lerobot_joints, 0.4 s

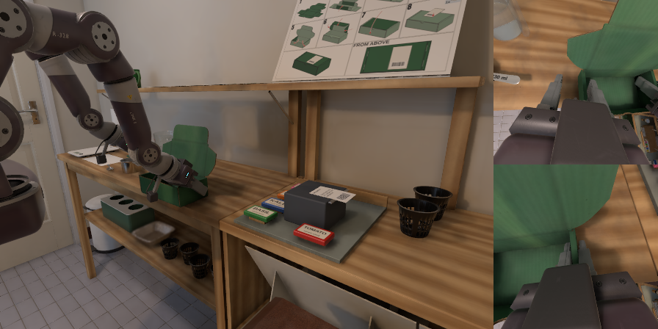R joints -14 21 58 86 23 -33 -13, 534 -117 829, 74 -3 -68, 2 -100 7, 15. L joints -9 3 58 97 -4 -26 4, 510 113 902, 72 -14 -68, -18 -98 2, 50. Torso joints 666. Base. Camera 10 -759 1134, 73 63 -27, 64 -76 -3
{"right_j1.pos": -14.2, "right_j2.pos": 21.0, "right_j3.pos": 58.3, "right_j4.pos": 85.7, "right_j5.pos": 22.5, "right_j6.pos": -33.1, "right_j7.pos": -13.4, "right_grip.pos": 16, "left_j1.pos": -8.6, "left_j2.pos": 3.5, "left_j3.pos": 58.0, "left_j4.pos": 97.5, "left_j5.pos": -4.4, "left_j6.pos": -26.0, "left_j7.pos": 3.5, "left_grip.pos": 53, "t1.pos": 665.6, "forward.pos": 0.0, "left.pos": 0.0, "turn_left.pos": 0.0}

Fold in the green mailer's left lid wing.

{"right_j1.pos": -14.7, "right_j2.pos": 22.8, "right_j3.pos": 58.9, "right_j4.pos": 84.7, "right_j5.pos": 23.4, "right_j6.pos": -35.1, "right_j7.pos": -14.1, "right_grip.pos": 11, "left_j1.pos": 11.4, "left_j2.pos": 20.2, "left_j3.pos": 36.7, "left_j4.pos": 97.1, "left_j5.pos": -73.4, "left_j6.pos": -35.2, "left_j7.pos": 39.8, "left_grip.pos": 53, "t1.pos": 664.7, "forward.pos": 0.0, "left.pos": 0.0, "turn_left.pos": 0.0}
